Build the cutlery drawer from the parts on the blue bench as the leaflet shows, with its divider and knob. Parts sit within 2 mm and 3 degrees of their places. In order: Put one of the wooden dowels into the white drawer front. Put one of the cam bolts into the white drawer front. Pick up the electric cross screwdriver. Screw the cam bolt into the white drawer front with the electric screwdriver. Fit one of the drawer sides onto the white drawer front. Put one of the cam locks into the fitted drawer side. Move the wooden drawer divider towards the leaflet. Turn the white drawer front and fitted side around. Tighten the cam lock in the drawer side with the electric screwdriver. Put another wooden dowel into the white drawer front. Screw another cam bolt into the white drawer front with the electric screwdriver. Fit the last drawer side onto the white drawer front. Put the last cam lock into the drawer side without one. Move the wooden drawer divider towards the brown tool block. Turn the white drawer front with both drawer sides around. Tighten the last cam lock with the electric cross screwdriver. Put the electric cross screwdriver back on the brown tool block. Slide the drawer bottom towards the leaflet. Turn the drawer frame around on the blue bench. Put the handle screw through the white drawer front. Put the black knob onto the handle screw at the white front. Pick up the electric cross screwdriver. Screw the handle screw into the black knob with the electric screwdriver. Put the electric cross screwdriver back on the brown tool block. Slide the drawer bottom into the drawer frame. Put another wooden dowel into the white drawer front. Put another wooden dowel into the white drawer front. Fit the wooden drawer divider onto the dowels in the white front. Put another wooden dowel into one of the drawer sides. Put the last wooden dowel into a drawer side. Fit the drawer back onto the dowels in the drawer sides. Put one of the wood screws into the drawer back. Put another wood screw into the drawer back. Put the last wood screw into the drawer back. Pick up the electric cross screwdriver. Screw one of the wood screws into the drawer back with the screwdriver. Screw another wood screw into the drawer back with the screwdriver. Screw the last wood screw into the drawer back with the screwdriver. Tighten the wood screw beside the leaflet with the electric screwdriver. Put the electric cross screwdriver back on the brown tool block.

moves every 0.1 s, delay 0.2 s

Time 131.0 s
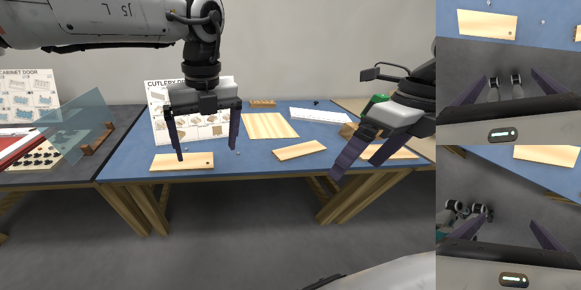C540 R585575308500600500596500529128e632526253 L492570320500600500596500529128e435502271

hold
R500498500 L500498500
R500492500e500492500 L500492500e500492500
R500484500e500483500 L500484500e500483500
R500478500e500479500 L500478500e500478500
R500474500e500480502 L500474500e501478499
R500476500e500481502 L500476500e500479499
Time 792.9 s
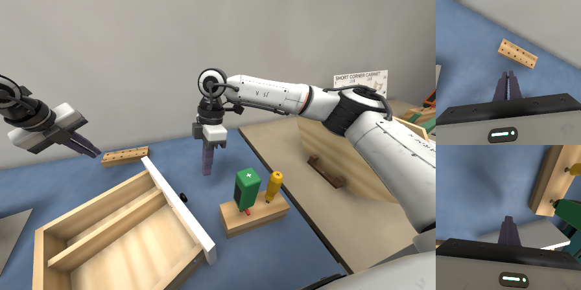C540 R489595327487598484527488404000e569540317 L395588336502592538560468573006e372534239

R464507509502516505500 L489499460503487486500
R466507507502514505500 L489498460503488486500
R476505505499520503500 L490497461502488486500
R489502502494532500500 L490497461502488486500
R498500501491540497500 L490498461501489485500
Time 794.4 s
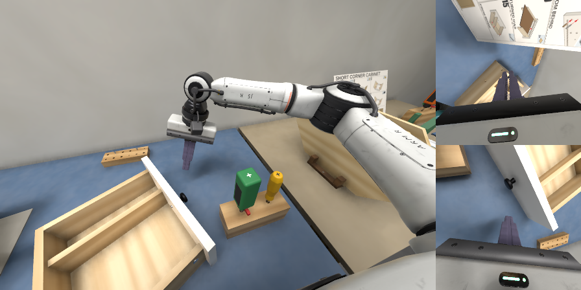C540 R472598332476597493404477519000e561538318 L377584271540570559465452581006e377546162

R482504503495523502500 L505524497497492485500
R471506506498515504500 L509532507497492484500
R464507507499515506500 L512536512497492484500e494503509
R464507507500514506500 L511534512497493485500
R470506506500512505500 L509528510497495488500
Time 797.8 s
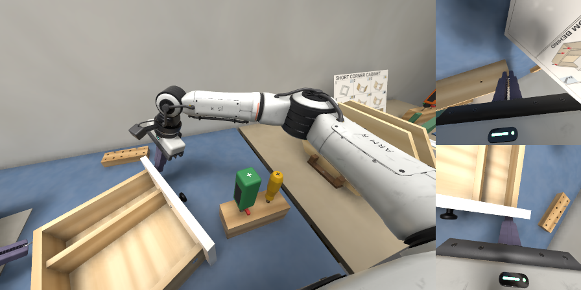C540 R447602333463593500435474571000e546541317 L386605278555554564433482572006e374546167

L502500502
R497499497 L504500503
R497499497499499501500 L505500504500501499500
R497499497 L505500504
R497499497 L505500504
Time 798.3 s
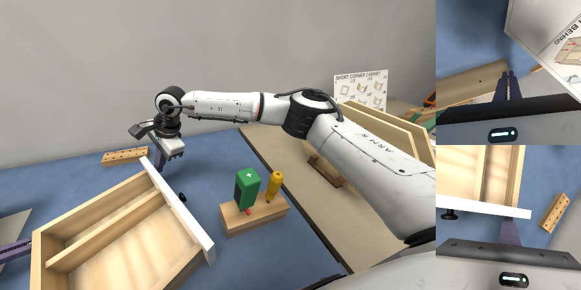C540 R447602332463593500434474571000e546541317 L388605279555554564433483572006e373546169

hold
R496499496 L505499504
hold
R496499496499499502500
hold
hold
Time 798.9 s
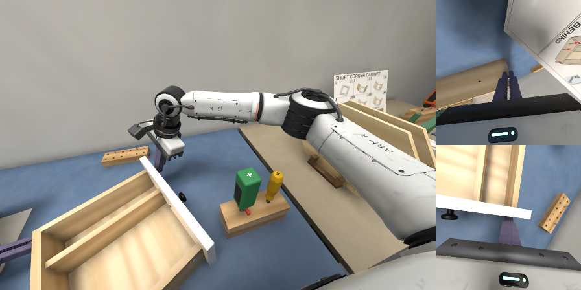C540 R447602333463593500435474571000e546541317 L388605280555554564433483572006e373546169

R498499497499499501500 L503500503501500500500
R500499499500500500500 L502500501501500500516
R503499503
R506500506
R509500508 L501500501
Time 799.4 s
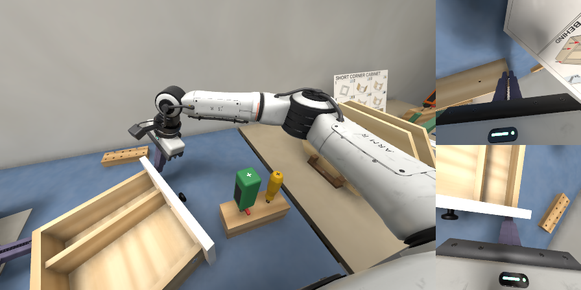C540 R447602333463593500435474571000e546540317 L388605280555554564433482572012e374546169

R508500507
hold
R501500501
hold
L499500499
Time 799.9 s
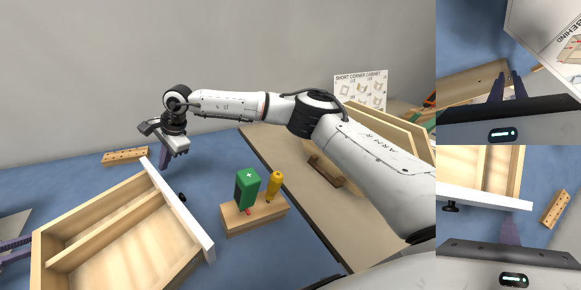C540 R450602335463593500435474571000e549541318 L388605280555553564433482572022e373546169

L494498495
L490496490
L488496487
L489497488
L494499494
L498500498
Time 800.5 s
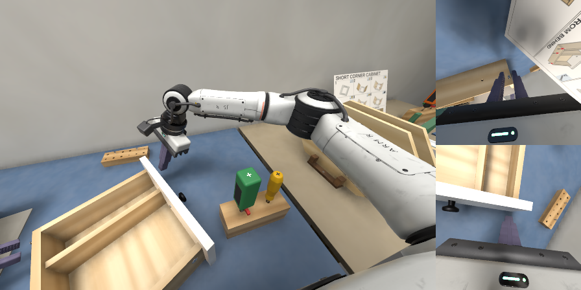C540 R450602335463593500435474571000e549541318 L384604275555553564433482572022e375546166

L500500500
hold
L500499500
L498491498
L496482495e505504493
L494472492
R500500500 L493465491
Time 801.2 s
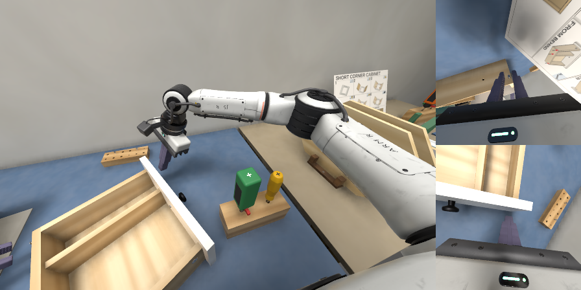C540 R450602335463593500435474571000e549541317 L382601274555553564433482572022e376547164

L492463490
L492464491
L494471493
L496480495
L498490497
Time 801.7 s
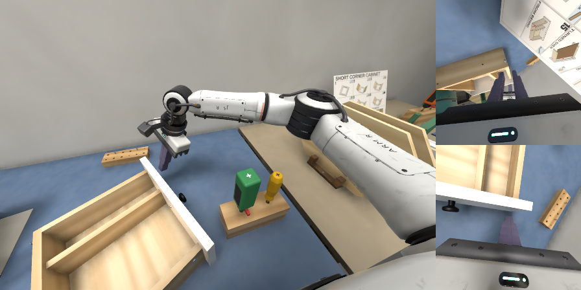C540 R450602335463593500435474571000e549541318 L378583269555554564433482572022e379547160

hold
hold
L500500501
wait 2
L500500501
L500500505500502504500
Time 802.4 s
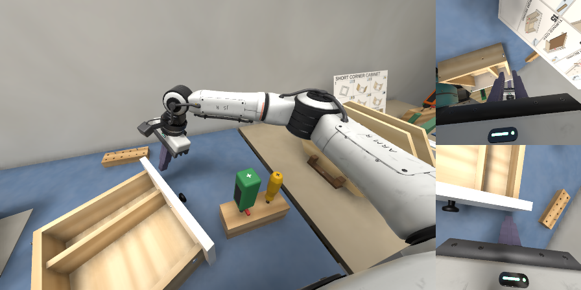C540 R450602335463593500435474571000e549541318 L378579268555553564433482572022e379547160

L500499512501506509500
L500498521501510515500
L499497529501513519500
L500494535503515523500
L502491540504517525500
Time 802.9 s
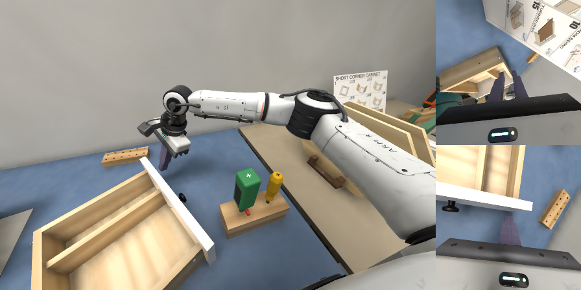C540 R450602335463593500435474571000e549541318 L377578277552563557449469580022e373545170

L503487544505517525500
L505484544506515524500
L506483540507513521500
L507485533506511517500
L506489524504507512500
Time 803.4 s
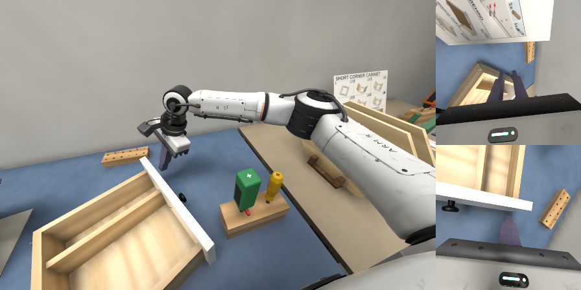C540 R450602335463593500435474571000e549541317 L380571300536578551494447585022e365540194

L504493514503504506500
L502497505502501502500
hold
hold
L500505509502503505497
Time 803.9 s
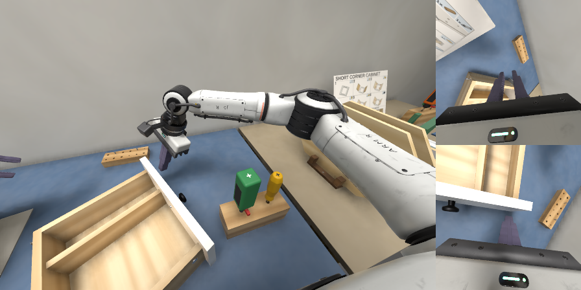C540 R450602335463593500435474571000e549541318 L382568307530579552507443582022e365539200

L501511519504507510500
L502515524505508512500
L502516525506508513500
L502515526507509514500
L502515526506509514500
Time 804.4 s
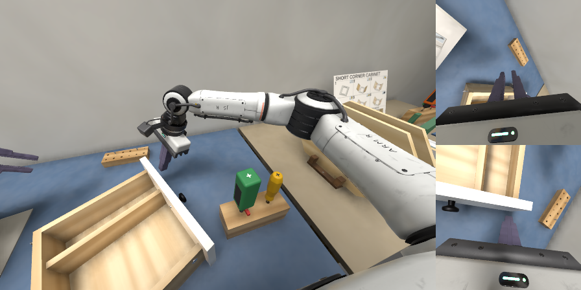C540 R450602335463593500435474571000e549541318 L383573316523580555526440576019e364539206

L502515526505509514500
L501515526505509515500
L501515526505508515500
L502514525505508515500
L502515525504508515500
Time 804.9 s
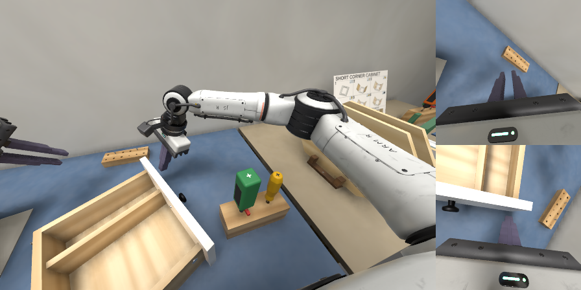C540 R450602335463593500435474571000e549541318 L384582331511579560554444563019e365540216

L501515526503508515500
L501514526503508515500
L502514525503508515500
L502514525503508515500
L502514526502508515500
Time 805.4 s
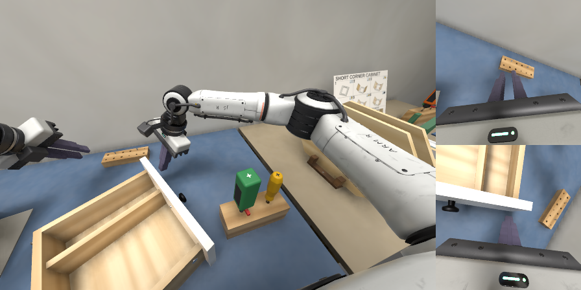C540 R450602335463593500435474571000e549541318 L385590345499576564577460549019e368542228

L501515526501508515500
L501514526501508516500
L502515525501508516500
L502514524501507515500
L501513522501506514500
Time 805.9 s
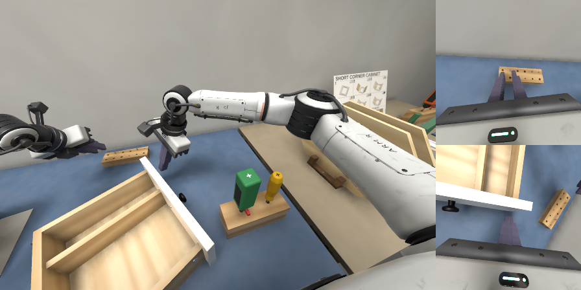C540 R450602335463593500435474571000e549541318 L386598359488573567593484534019e373545242

L501510519501506512500
L501506511500503507500
hold
L500499500500500501500
hold
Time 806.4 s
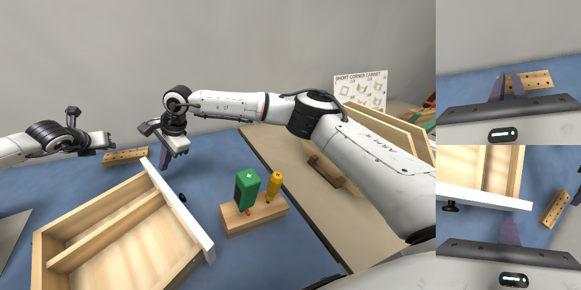C540 R450602335463593500435474571000e549541318 L387603367481570569596500527019e378546249

L500500500
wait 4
L499500500
hold
hold
hold
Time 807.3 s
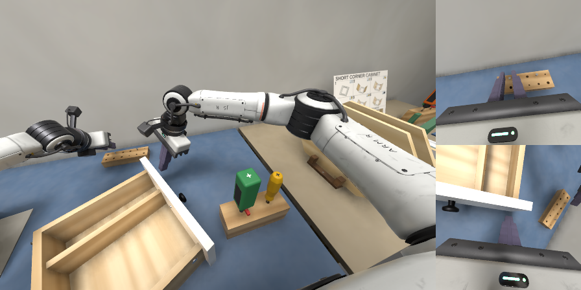C540 R450602335463593500435474571000e549541318 L386603367481570569596500527019e378546249

L499509503
L498516506501500499500
L499517506
L499513504
L500511502
L500508501
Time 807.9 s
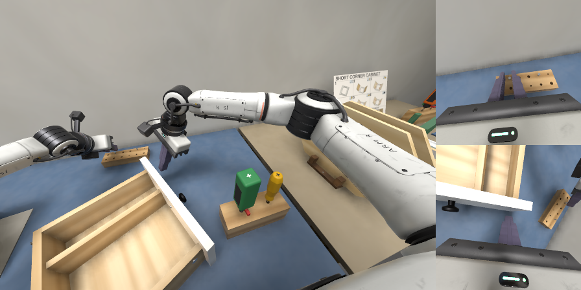C540 R450602335463593500435474571000e549541318 L386608369481569570596499527019e380549251

L499504501
hold
hold
L501500500500500500481
hold
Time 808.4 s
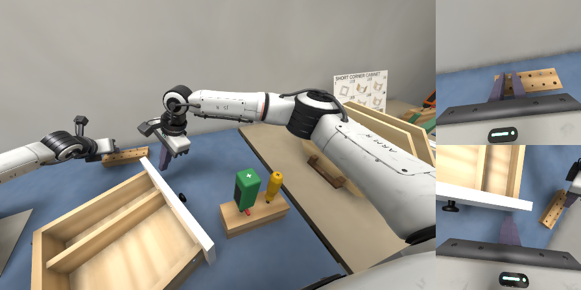C540 R450602335463593500435474571000e549541318 L385611370481569570596499527019e380550251

hold
L500501500
hold
hold
hold
hold
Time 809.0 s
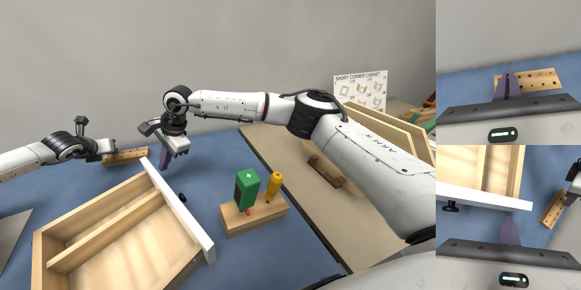C540 R450602335463593500435474571000e549541318 L386611370481569570596499527006e380551251

R508503492 L500490500
R518506482 L500479500
R527509474 L500473500
R530510470 L500475499500500499500
R526509474 L501475497500497494500
R519506481 L504475493500495489500
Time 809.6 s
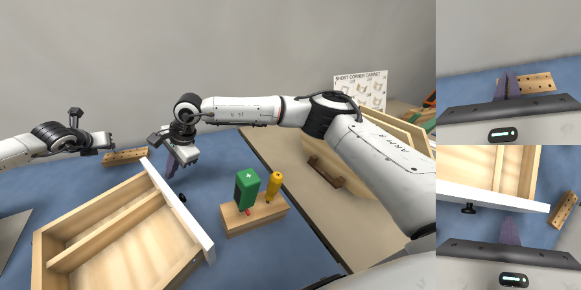C540 R460606325462593501435473571000e561542318 L386602369482569570596499527006e379546250

R510504490 L505473491500494485500
R503502497 L505471490500493483500
L504469490499493483500
L505470489499493483500
L504473487498492483500
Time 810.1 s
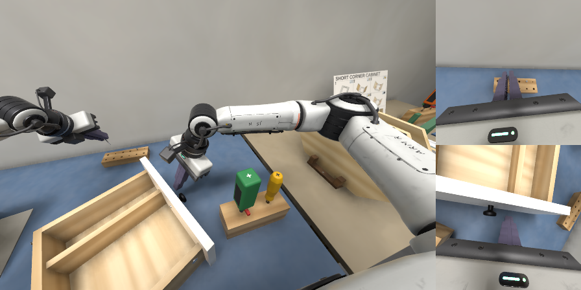C540 R466608320462593500435473571000e566542318 L388586365493573568589473538006e376541246

L504479483498492484500
L502487479498493484500
L501494474497493483500
L500501470496492483500e489499474
L500504468496492484500e489501472
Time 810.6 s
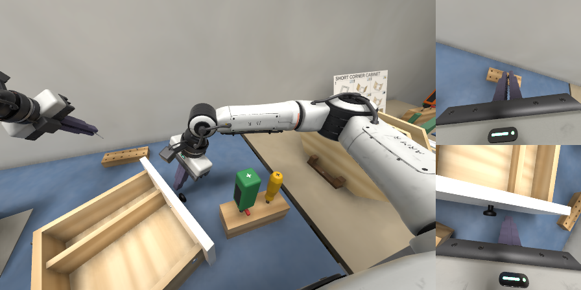C540 R466608320463593500435474571000e566542318 L389576354507576565569450552006e372539238

L500504467495493484500
L499505467495493484500
L499505467494492484500
L499505467494492484500
L500505467494492485500
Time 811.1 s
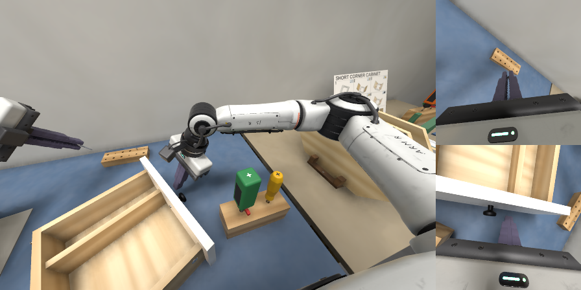C540 R466607320462593500435474571000e566542318 L389578336521577560543438566006e366541222

L500505466493492485500
L499505466492493485500
L499504467492493485500
L500504467492492485500
L499504467492492485500
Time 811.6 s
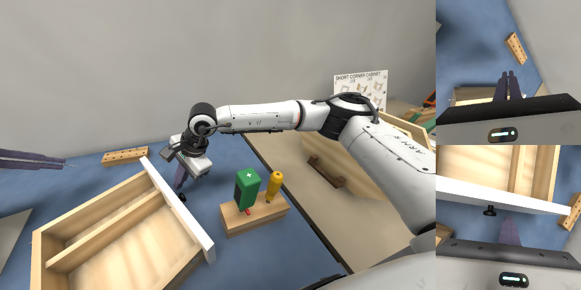C540 R466607320463593500435474571000e566542318 L388580317534577554514439578006e364542207

L499505466491493485500
L499505466490493486500
L500504467490492487500
L499504467490492487500
L499504466489493487500
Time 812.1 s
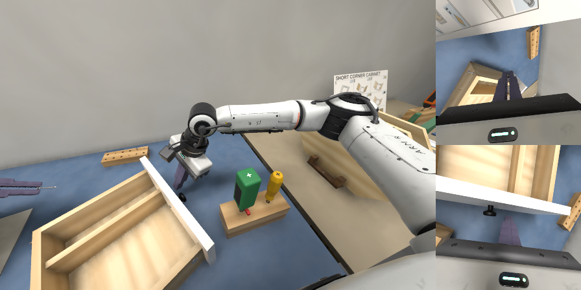C540 R466607320463593500435474571000e566542318 L388583299546575547486453587006e365543193

L499504466489493487500
L499504466489493487500
L499504466488494487500
L499504466488494488500
L499504467488494488500
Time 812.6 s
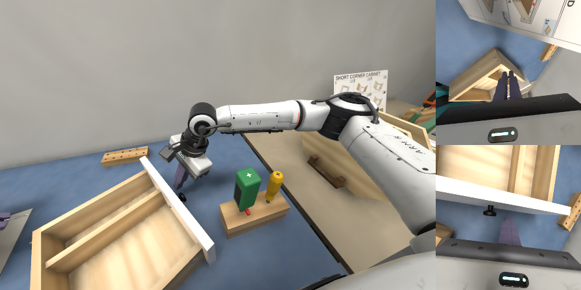C540 R466607320463593500435474571000e566542318 L387585280559571539465479591006e368542182

L499504466487493488500
L499504467486493489500e505501486
L500506469486494489500
L502507472487495489500
L505514479486495489500
